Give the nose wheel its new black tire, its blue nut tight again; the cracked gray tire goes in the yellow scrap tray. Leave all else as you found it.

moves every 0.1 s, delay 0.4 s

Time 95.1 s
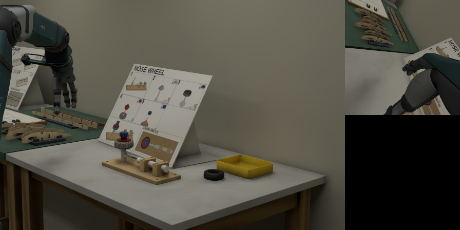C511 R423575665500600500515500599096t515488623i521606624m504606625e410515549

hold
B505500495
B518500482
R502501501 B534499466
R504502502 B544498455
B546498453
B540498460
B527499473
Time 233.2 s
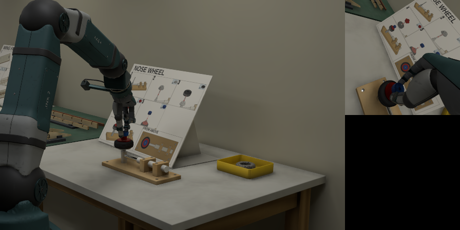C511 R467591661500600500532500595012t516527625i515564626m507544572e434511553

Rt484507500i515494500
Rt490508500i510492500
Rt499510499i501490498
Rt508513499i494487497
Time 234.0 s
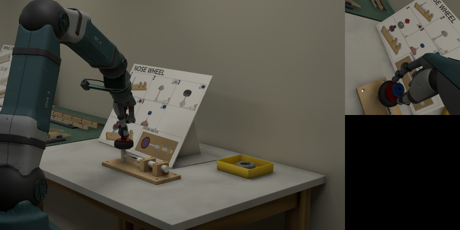C511 R467591661500600500532500595003t501533625i529556625m507544572e434511553

Rt513511497i494491496
Rt513512496i493490495
Rt512513496i493490495
Rt512514496
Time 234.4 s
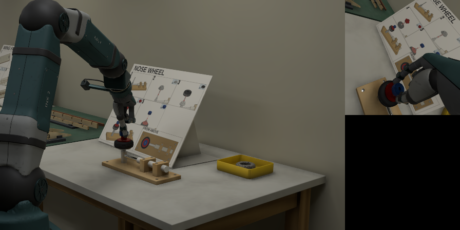C511 R467591661500600500532500595005t504531625i527558626m507544572e434511553

Ri497487496
Rt509516495
Rt503499499i498502500
Rt502496499i499505500
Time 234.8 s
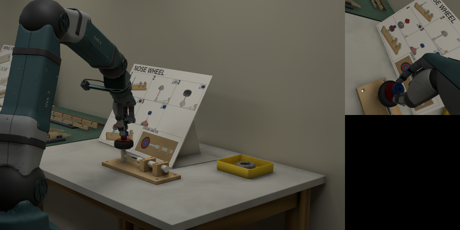C511 R467591661500600500532500595010t512528625i518562625m507544572e434511553

Rt500495500i499505500
Rt495497500i504503500
Rt488501500i511499500
Rt484505500i515495500
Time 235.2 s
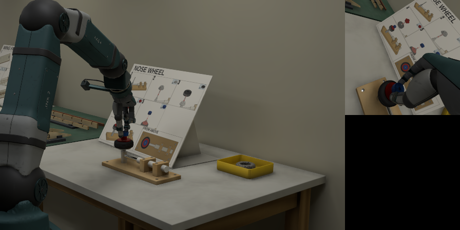C511 R467591661500600500532500595014t517526625i515565626m507544572e434511553

Rt486507500i512493500
Rt495509500i504492499
Rt505512499i497489497
Rt511515498i493486496
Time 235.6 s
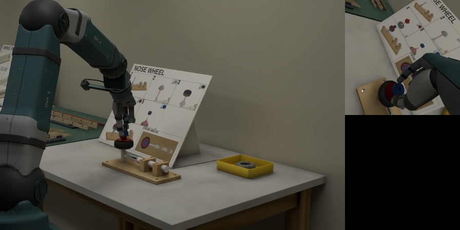C511 R467591661500600500532500595015t506525625i525566626m507544572e434511553

Rt513509499i494490497
hold
Rt512509499i494491497
Rt512510498i494491496
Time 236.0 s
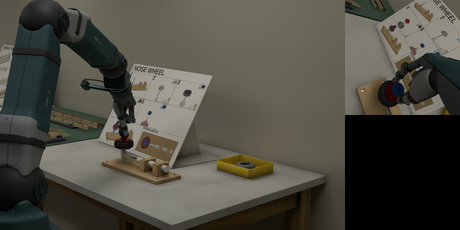C511 R467591661500600500532500595002t501533625i529557625m507544572e434511553

Rt513511497i494490496
Rt513512496i494490495
Rt512514495i494489495
Rt511515495
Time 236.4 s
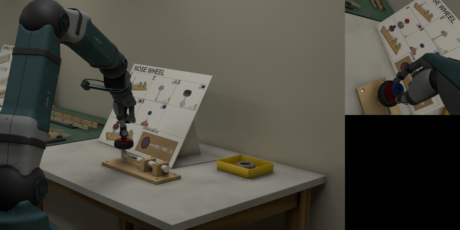C511 R467591661500600500532500595006t505530625i525559626m507544572e434511553

Ri498487496
Rt504500500i498501501
Rt503497500i499504501
R500500500t502495500i499505500
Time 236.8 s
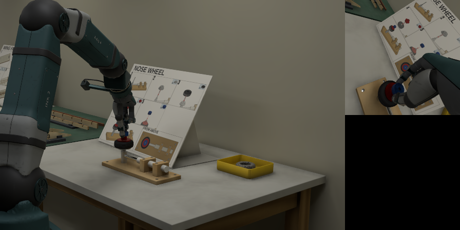C511 R467591661500600500532500595011t514528625i517562625m507544572e434511553

Rt498496499i502504499
Rt490499500i508501500
Rt485504500i514497500
Rt484507500i514493500
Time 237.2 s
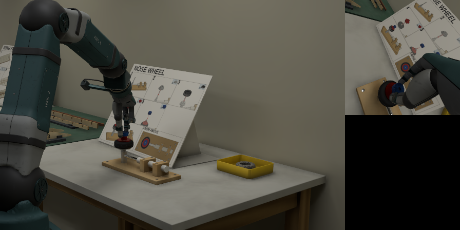C511 R467591661500600500532500595015t518525625i515566626m507544572e434511553

Rt491509500i508492499
Rt501511499i500490498
Rt509514499i494487497
Rt511514498i492486496
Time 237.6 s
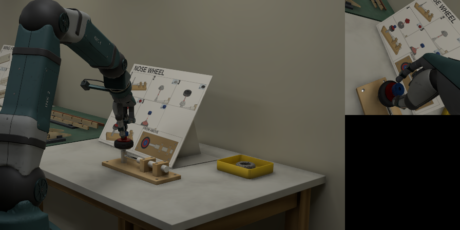C511 R467591661500600500532500595013t503526625i528565626m507544572e434511553

Rt512508499i494491497
Rt513508499
Rt513509498i494491496
Rt513510497
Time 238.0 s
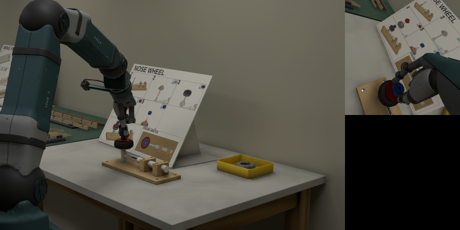C511 R467591661500600500532500595002t501534625i528556625m507544572e434511553

Rt513512496i494490495
Rt513513496i494489495
Rt512514496i494488496
Rt511515496
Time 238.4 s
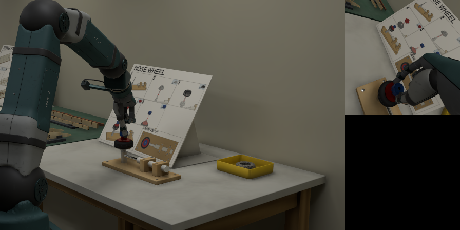C511 R467591661500600500532500595007t506530625i525559626m507544572e434511553

hold
Rt503498500i499503500
Rt501495500i499506500
Rt500496500i500505500
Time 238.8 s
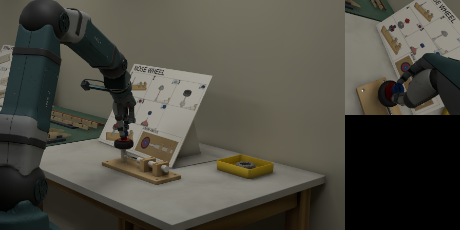C511 R467591661500600500532500595011t514528625i517562626m507544572e434511553

Rt493498500i505503500
Rt487502500i512498500
Rt484506500i515494500
Rt488508499i511492499
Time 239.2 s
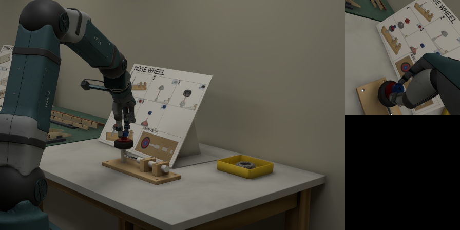C511 R467591661500600500532500595016t517525625i515566626m507544572e434511553

Rt497510499i503491498
Rt506512499i495488497
Rt511514498i493486496
R500500500t512509499i494491497
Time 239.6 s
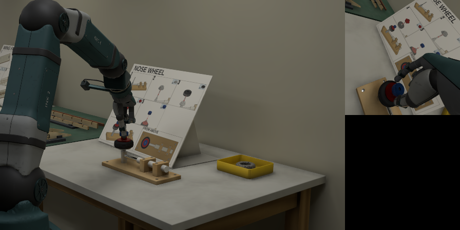C511 R467591661500600500532500595010t501528625i530562626m507544572e434511553

Rt512508499
Rt512509499i494491497
Rt512510498i494491496
Rt513511497i494490496
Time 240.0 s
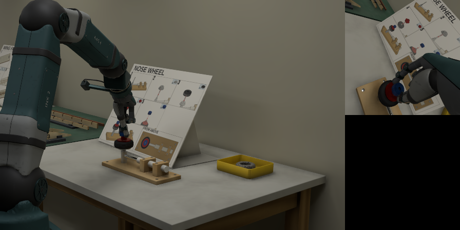C511 R467591661500600500532500595002t502534625i528556625m507544572e434511553

Rt513512496i494489495
Rt513513495i495488495
Rt511515495i496487495
Rt509516496i498487496
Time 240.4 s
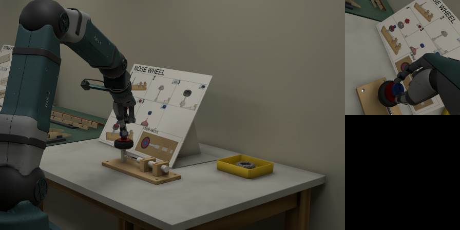C511 R467591661500600500532500595007t507530625i523560626m507544572e434511553

Rt504500500i498502500
Rt503496500i499505500
Rt502496500i500505500
Rt497497500i503503500
